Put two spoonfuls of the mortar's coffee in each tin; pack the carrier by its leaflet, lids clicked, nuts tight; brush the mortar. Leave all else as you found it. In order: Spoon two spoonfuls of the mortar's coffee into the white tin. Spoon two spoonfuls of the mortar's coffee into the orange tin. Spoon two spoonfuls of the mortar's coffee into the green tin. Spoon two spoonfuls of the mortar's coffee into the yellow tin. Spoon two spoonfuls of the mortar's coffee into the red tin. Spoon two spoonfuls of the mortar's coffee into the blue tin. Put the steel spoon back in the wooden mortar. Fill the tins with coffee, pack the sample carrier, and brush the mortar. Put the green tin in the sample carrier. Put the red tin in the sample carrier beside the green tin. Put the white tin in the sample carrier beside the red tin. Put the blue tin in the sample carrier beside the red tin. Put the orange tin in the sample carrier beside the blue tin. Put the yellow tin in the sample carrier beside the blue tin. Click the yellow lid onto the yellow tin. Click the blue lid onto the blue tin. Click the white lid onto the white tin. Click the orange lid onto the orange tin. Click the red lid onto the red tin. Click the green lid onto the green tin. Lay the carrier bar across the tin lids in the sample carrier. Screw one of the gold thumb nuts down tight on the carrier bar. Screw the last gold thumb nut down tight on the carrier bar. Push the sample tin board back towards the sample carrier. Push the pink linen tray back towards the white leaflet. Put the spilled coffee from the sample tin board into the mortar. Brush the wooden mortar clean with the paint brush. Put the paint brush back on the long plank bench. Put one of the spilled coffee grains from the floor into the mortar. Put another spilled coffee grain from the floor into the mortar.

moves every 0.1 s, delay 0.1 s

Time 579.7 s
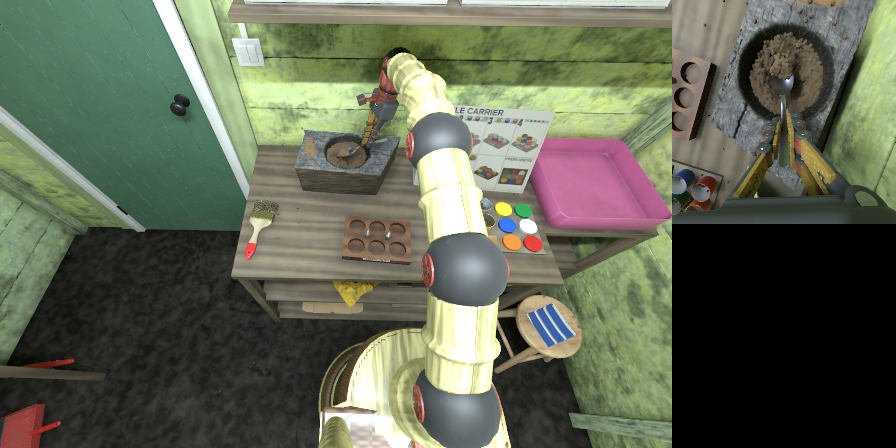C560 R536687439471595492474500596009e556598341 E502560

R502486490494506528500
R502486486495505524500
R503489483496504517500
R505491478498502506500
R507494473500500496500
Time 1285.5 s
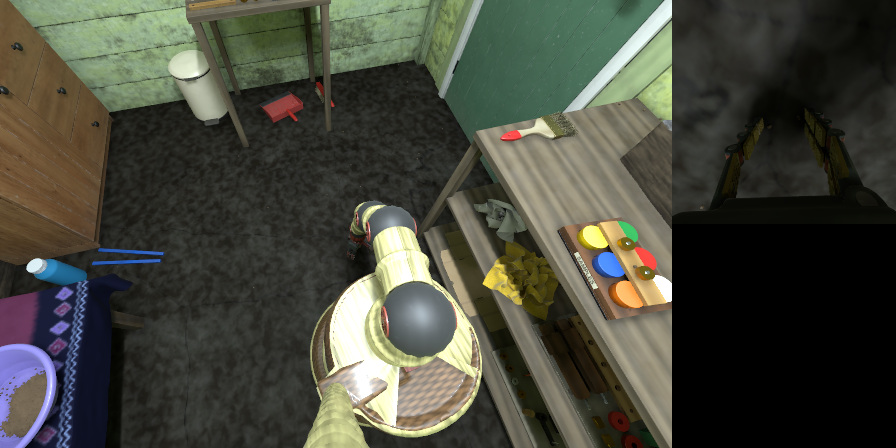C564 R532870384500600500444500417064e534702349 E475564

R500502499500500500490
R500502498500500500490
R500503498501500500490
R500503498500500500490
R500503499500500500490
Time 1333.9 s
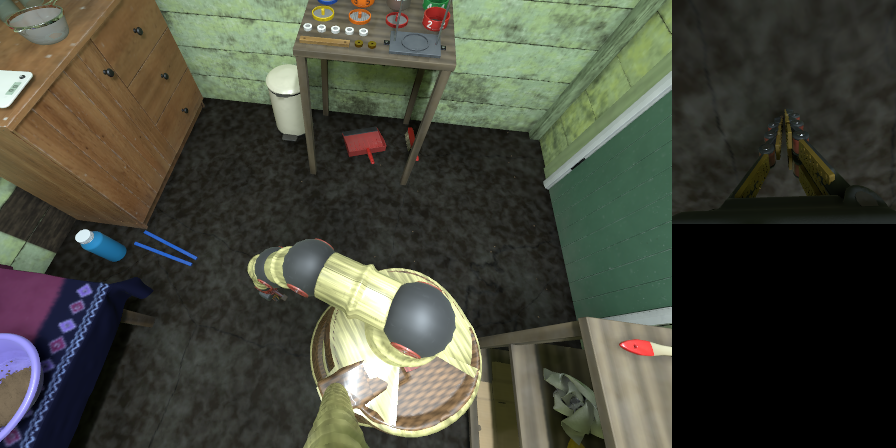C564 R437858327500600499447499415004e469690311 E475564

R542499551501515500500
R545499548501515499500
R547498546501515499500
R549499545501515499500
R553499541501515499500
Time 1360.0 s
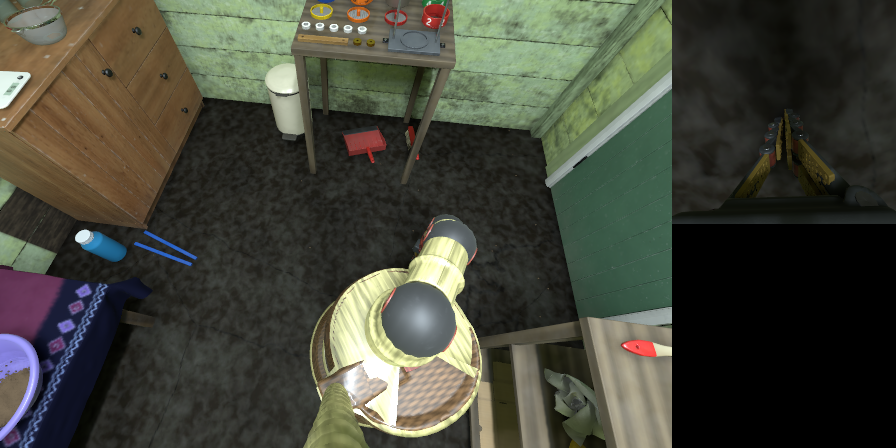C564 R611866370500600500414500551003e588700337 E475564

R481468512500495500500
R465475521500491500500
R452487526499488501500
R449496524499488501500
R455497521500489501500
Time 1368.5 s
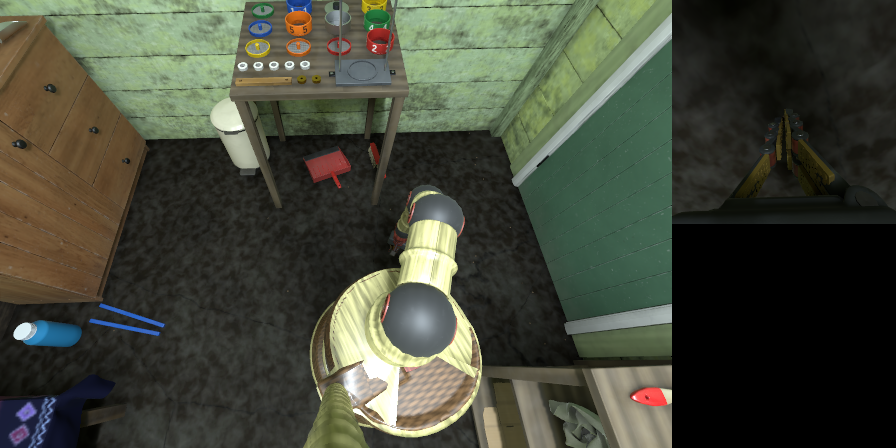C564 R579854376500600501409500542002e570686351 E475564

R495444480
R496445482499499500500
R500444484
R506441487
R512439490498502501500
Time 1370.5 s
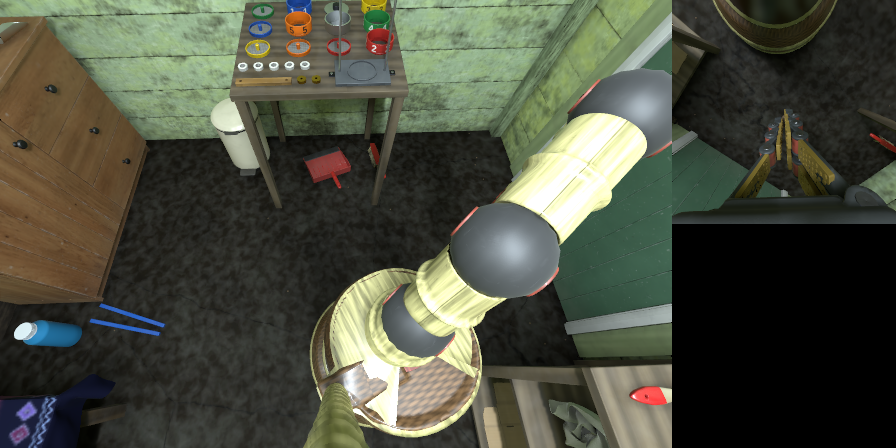C564 R624730338500600501430499572002e593564311 E475564

R534450470499510500500
R535451470499510500500
R537451471499511500500
R538452471499511500500
R540454471499511500500
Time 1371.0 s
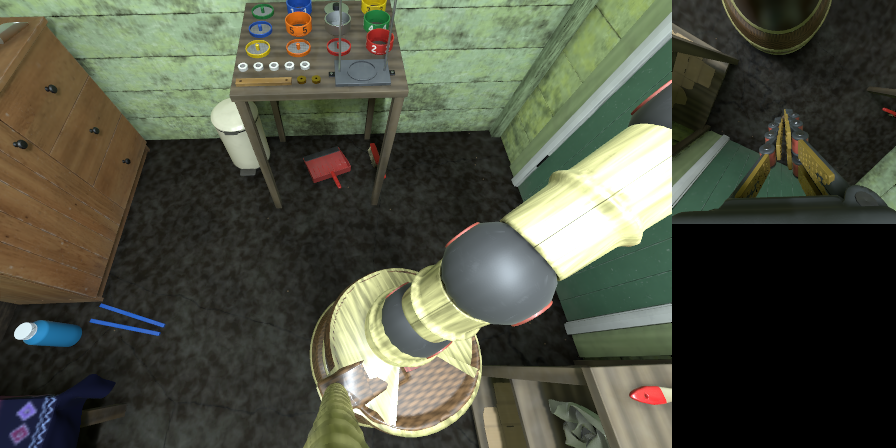C564 R643704323500600501446499584002e589550292 E475564

R541456470499511500500
R542456469499511500500
R542457467499511500500
R542458467499511500500
R542459466499510500500
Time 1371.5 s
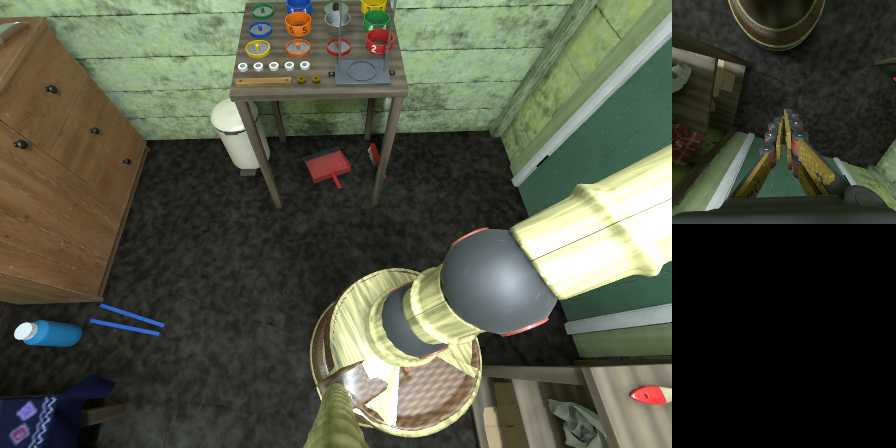C564 R662684307499600501462499593002e589545283 E475564

R541459465499510500500
R540458465499509499500
R539457464499509499500
R537458463499509500500
R537460462499509500500
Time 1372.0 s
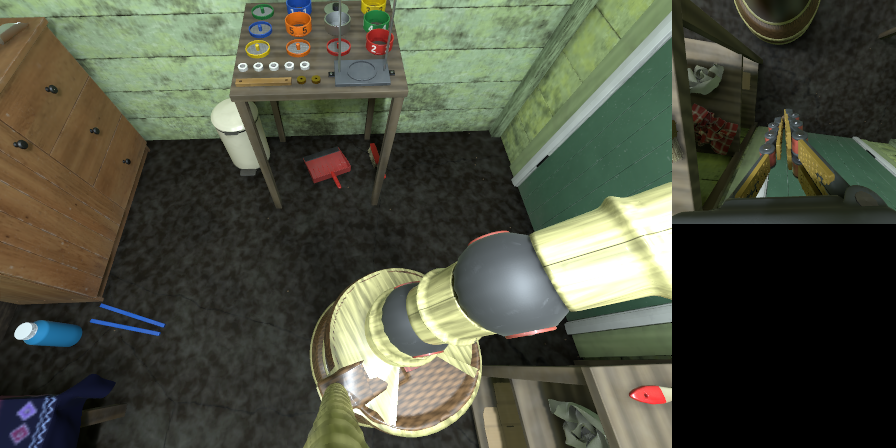C564 R686660287499600501481499598002e593543273 E475564

R537462460499509500500
R536463458499508499500
R535464456499508499500
R534466455499509497500
R533469453499509494500
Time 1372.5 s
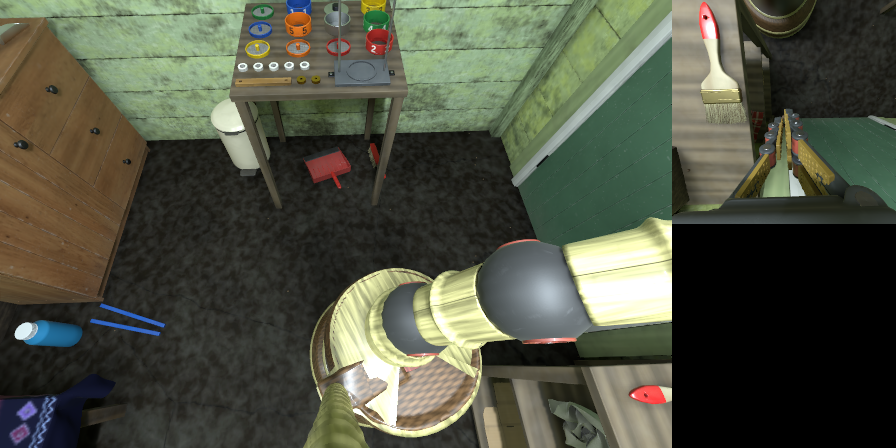C564 R705641263501600501497499600002e602547265 E475564

R531470452499508492500
R530471450499508491500
R529474448499509491500
R528478447498509490500
R527482445498508490500
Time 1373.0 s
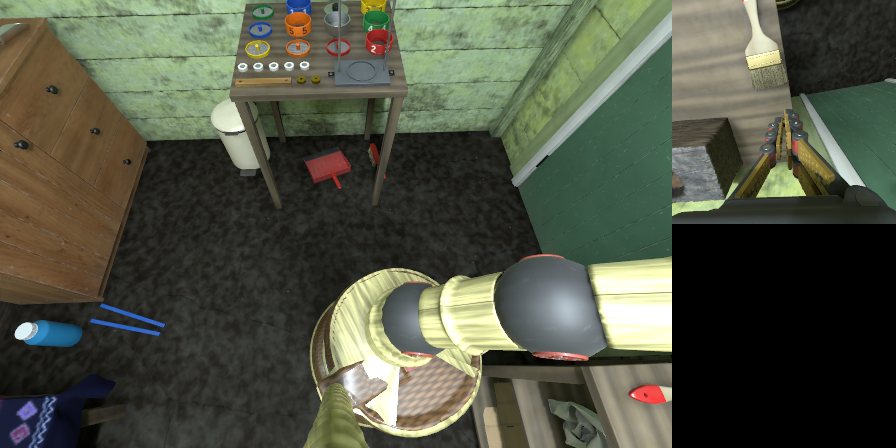C564 R722627236516599498513500599002e607550255 E475564

R526485444498508490500
R525490442497508490500
R523494441497508490500
R522497440497508489500
R520498439496508489500
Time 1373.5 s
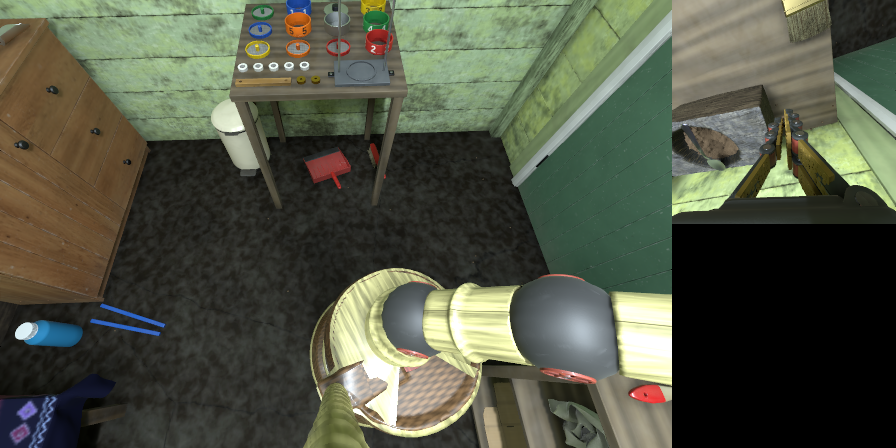C564 R735623204532594491528499596002e613557243 E475564

R518498439496507490500
R517498440496507490500
R517500441496507490500
R515501446495506490500
R513503456496505491500
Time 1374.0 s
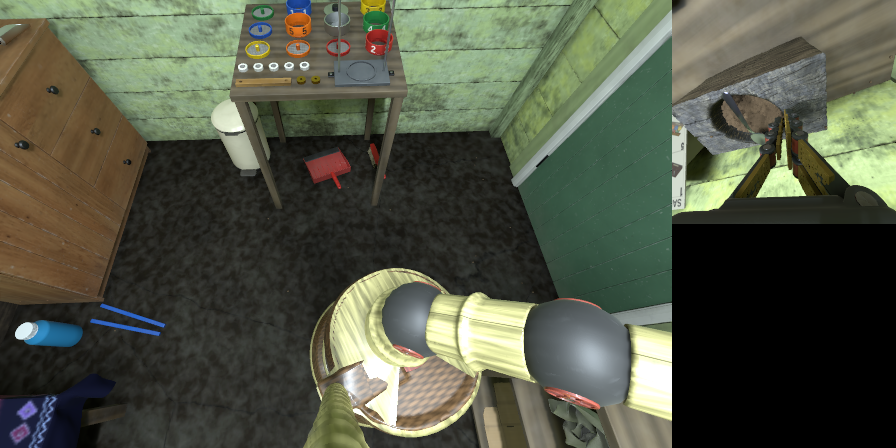C564 R744624172545587481540500592002e618567230 E475564

R510506474497503494500
R506507488498501496500
hold
R499499501
hold
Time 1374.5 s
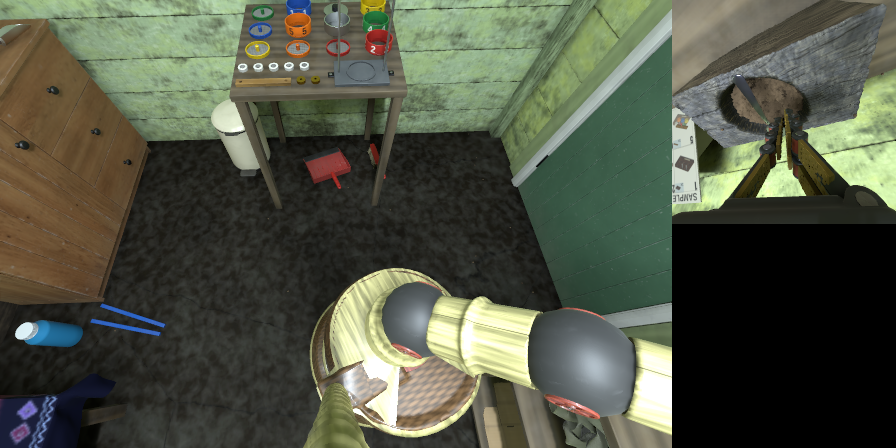C564 R748626164550584477542500591002e619570227 E475564

hold
hold
hold
R497498501
hold
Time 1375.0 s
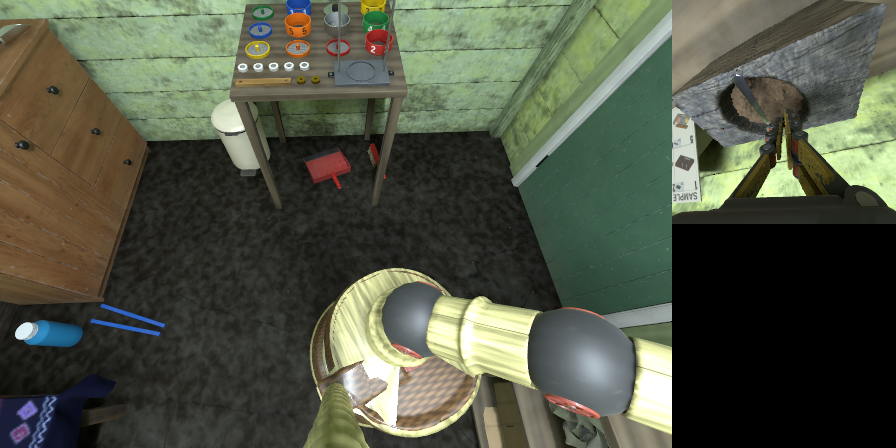C564 R748627164550584477542500591002e619570228 E475564

hold
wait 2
R498498501499500500521
hold
hold
R499497500
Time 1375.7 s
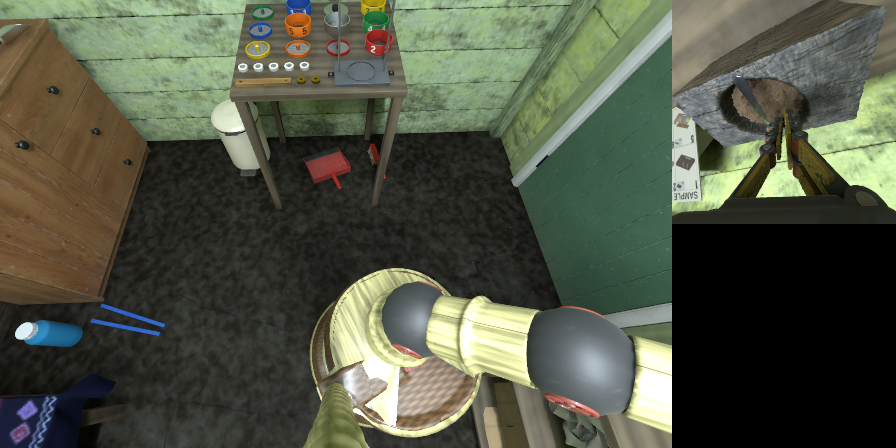C564 R747627165550584477542500591005e619569228 E475564

hold
hold
hold
R498498501
hold
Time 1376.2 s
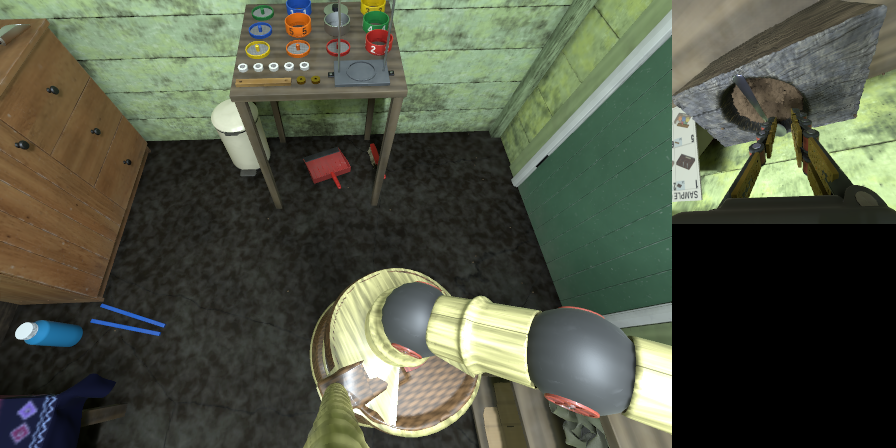C564 R747627164550584477542500591023e619569228 E475564

hold
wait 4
R493494505501500501500
R488490511502500503500
R482487526503498506500
R478490542503496508500
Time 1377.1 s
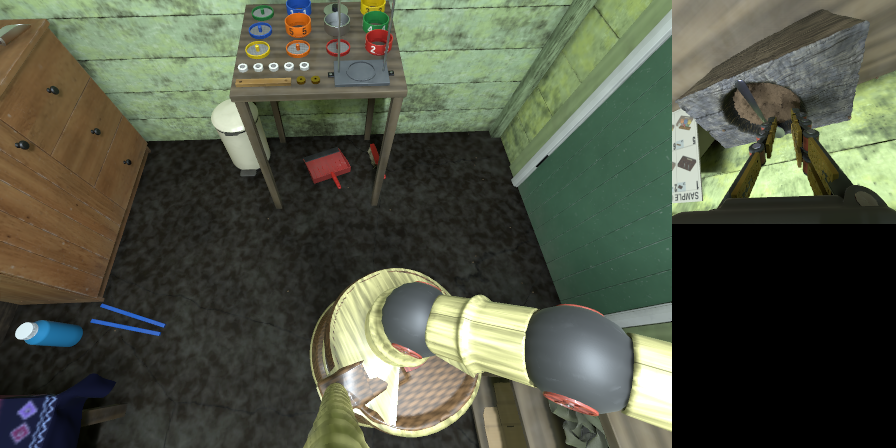C564 R744624168547585478542500591023e617567229 E475564

R476494553504494510500
R475497559504494511500
R475502560504493511500
R474505561504493511500
R473507560504493511500
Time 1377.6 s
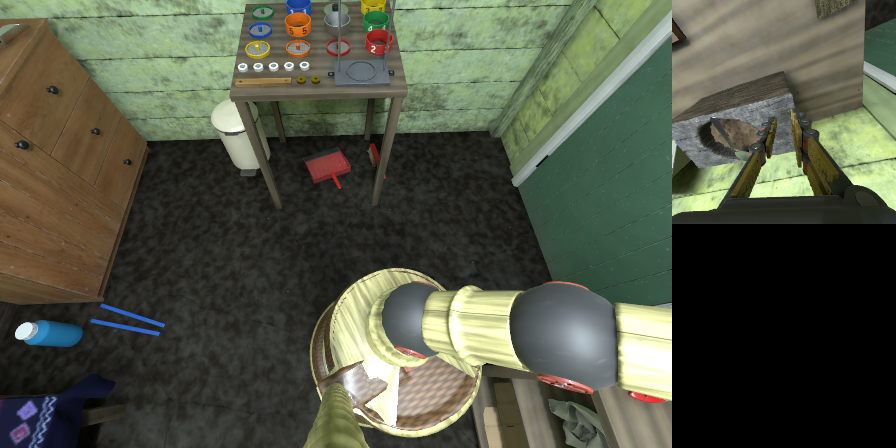C564 R731624201531594490530501595023e610555242 E475564

R472509559504492511500
R471511558503492511500
R470512558503492511500
R468514558503492511500
R467515556503492511500
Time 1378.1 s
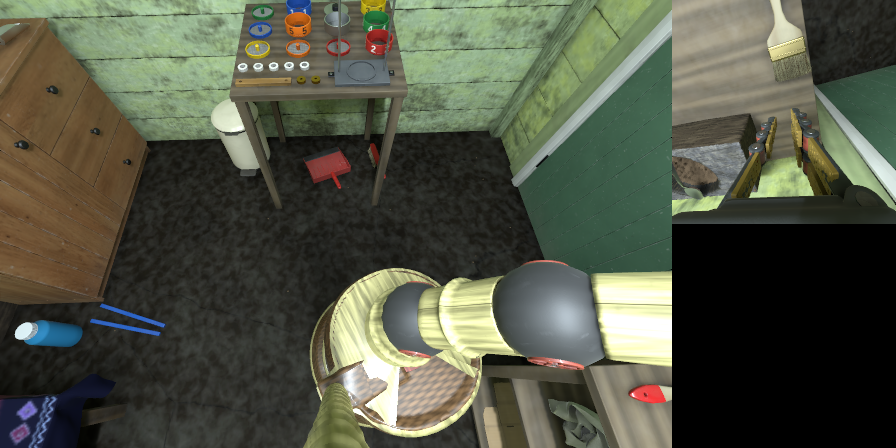C564 R716631232514599497516501599023e604548254 E475564

R466515555502491511500
R464517554501491510500
R463518553501491506500
R461518552501491503500
R458518550501491502500
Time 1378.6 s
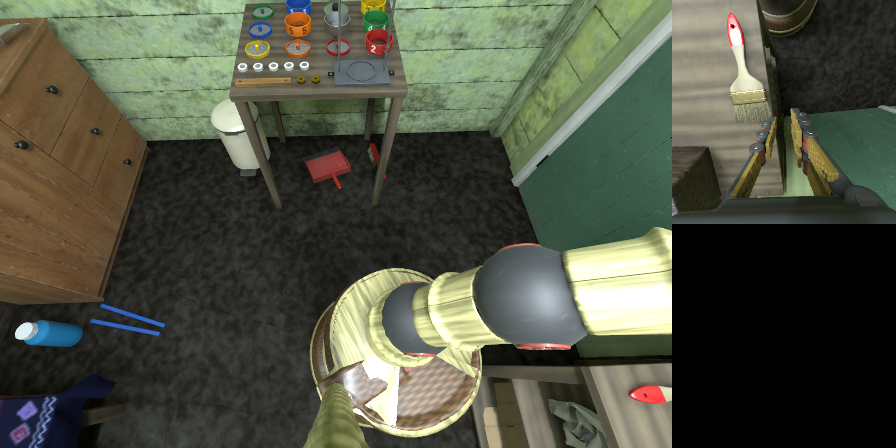C564 R697641260501600499499501600023e595543264 E475564

R457520548501491501500
R457521547501490500500
R456522546501489501500
R455522544501489501500
R454523542501490501500
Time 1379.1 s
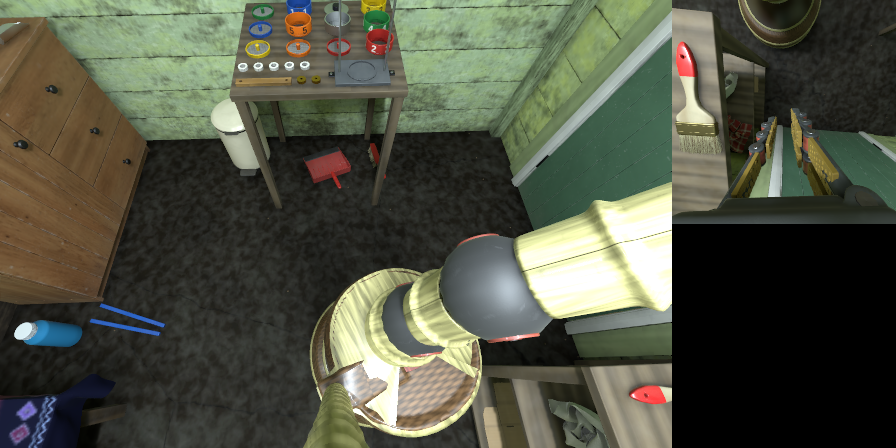C564 R674653286500600499480501598023e581538272 E475564

R453524541501489500500
R452526539501488500500
R452527537501488501500
R452527536501488501500
R451527535501487501500
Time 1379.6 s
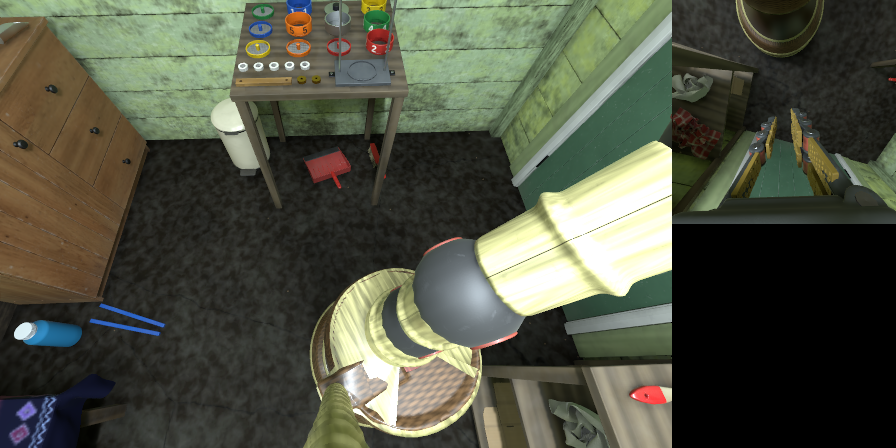C564 R652666305500600499461501592023e572536276 E475564

R450526535501486501500
R450526535501486500500
R450527534501485500500
R450528534501484501500
R451528535501484501500
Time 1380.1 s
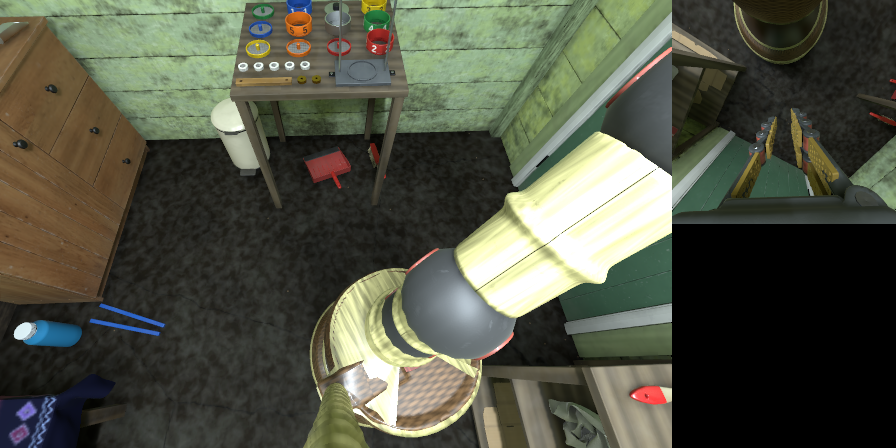C564 R623683326501600499435501576023e565538284 E475564

R453529536502484501500
R453529535502484501500
R452530534501483501500
R451530533501483501500
R449530530502484501500
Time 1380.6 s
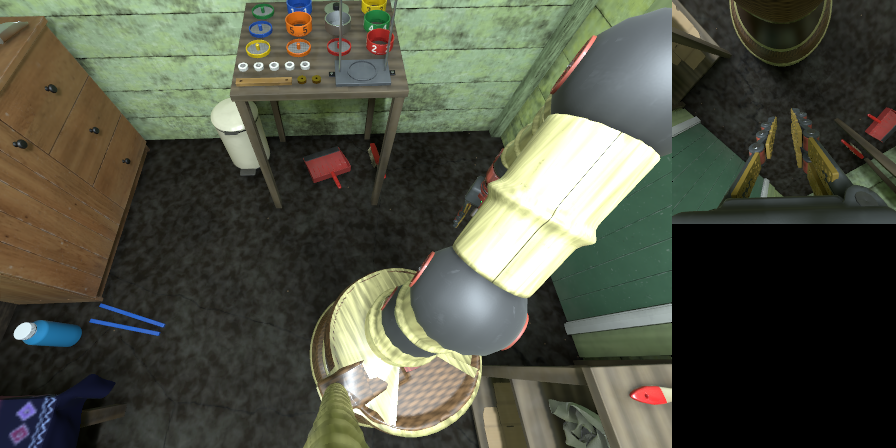C564 R599699344501600498417502555023e564542295 E475564

R448530526502484501500
R446530523501483502500
R445531520501483502500
R444531517502483501500
R443532512502484501500
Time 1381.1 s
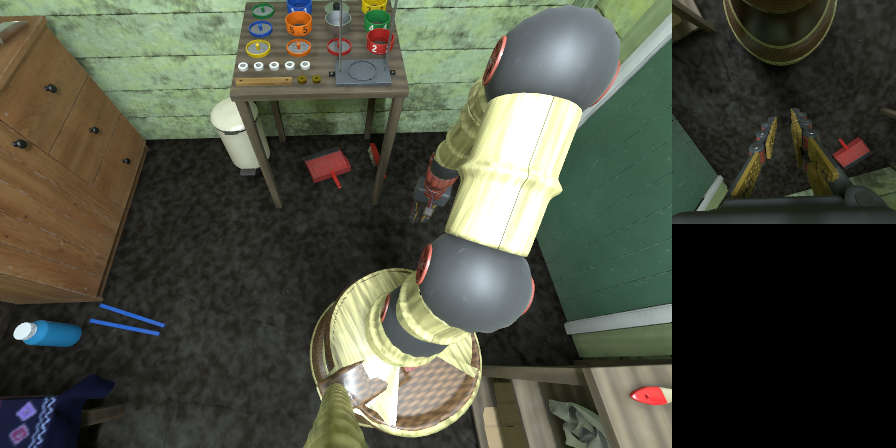C564 R571716357501600499404501527023e557551313 E475564

R442532509501484502500
R442532506501484502500
R442532502501484501500
R442533498501484501500
R443534494501483502500
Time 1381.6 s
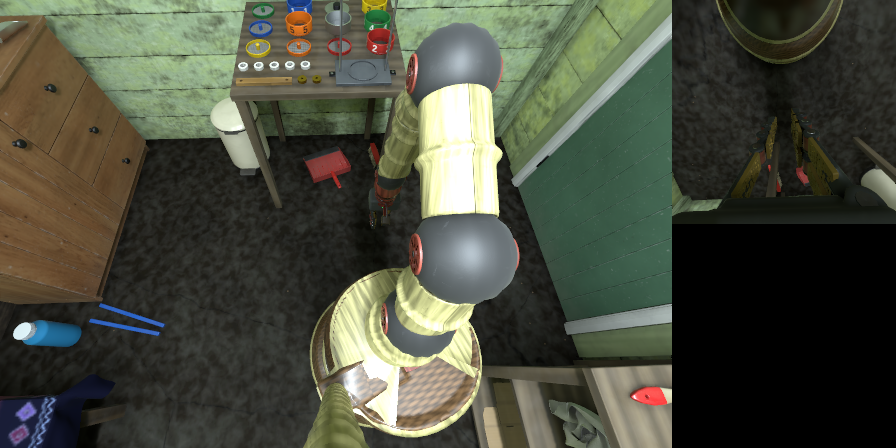C564 R537736360502600499400502494023e537566331 E475564

R444534492501483502500
R444534489501484501500
R445535486501485501500
R446536482500485502500
R448537479500484502500
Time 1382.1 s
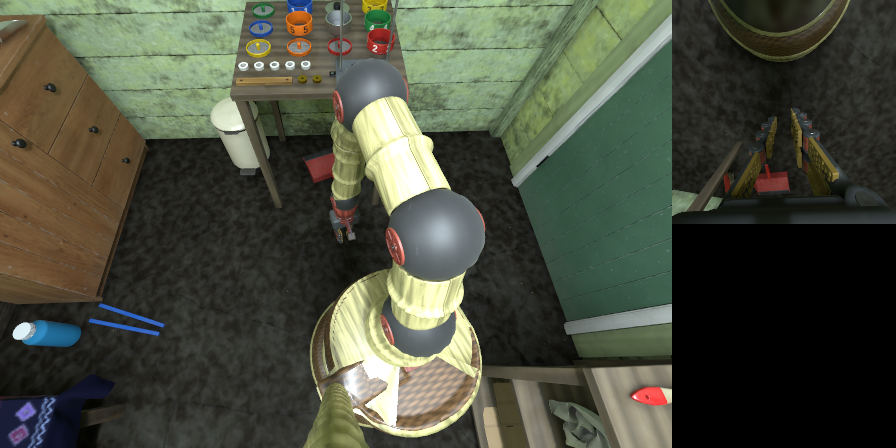C564 R507756354501600500406501465023e513583337 E475564

R451538476500484501500
R453538474501485501500
R455538473501486501500
R458539472501486501500
R461541471501486501500
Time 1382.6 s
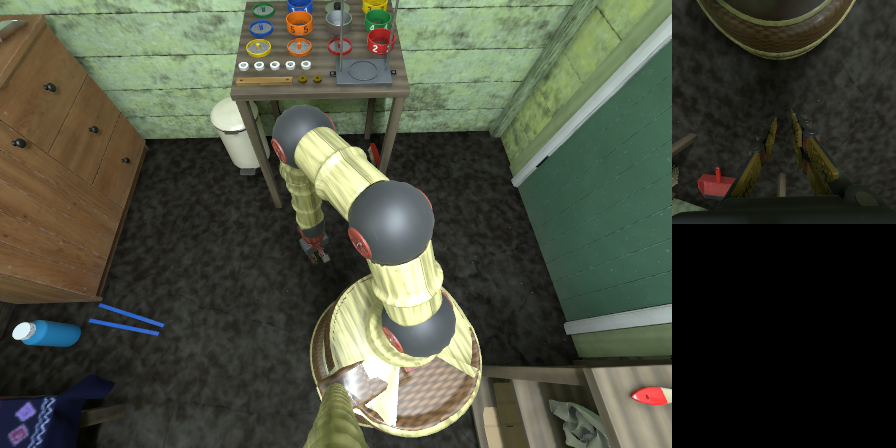C564 R482777340501600500420500440023e487604333 E475564

R463542469501486501500
R466545467500486501500
R469548468500487501500
R472551472500489501500e455554488
R473554478500490501500
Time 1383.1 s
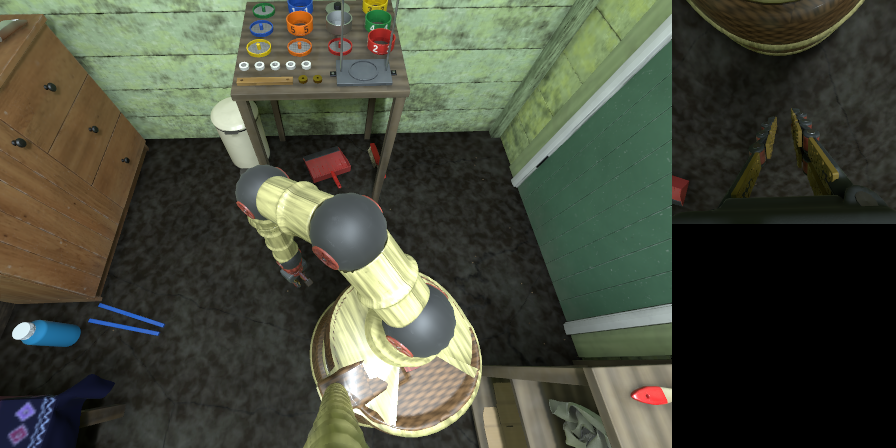C564 R465802324501600500437501423023e465628322 E475564

R469560490500493501500
R469557504500496501500
R466548517
R467545521
R468542523
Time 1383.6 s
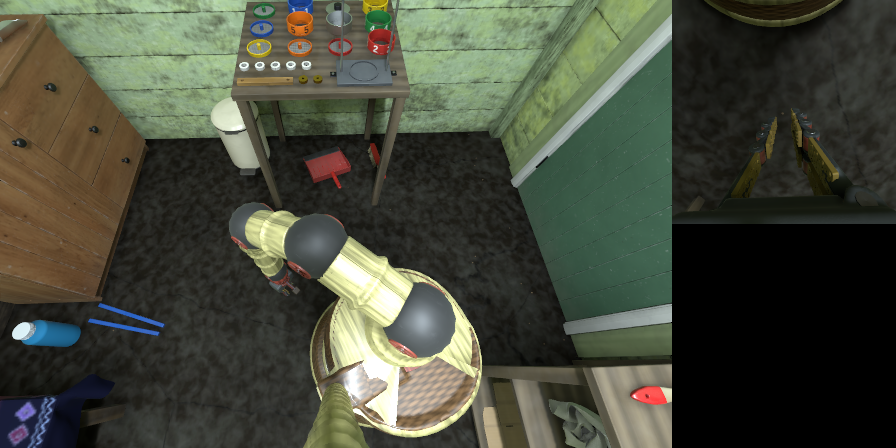C564 R448832326501600499442500418023e458659319 E475564

R470540521
R478532515501500502500e510544495
R489522508
R497511503
hold
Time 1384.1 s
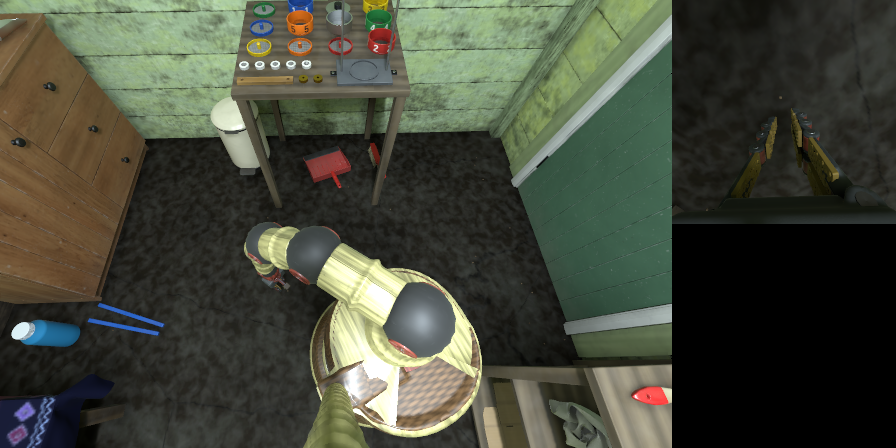C564 R439847333501600500443500418023e461676317 E475564

hold
hold
hold
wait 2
R501499500
R502499500
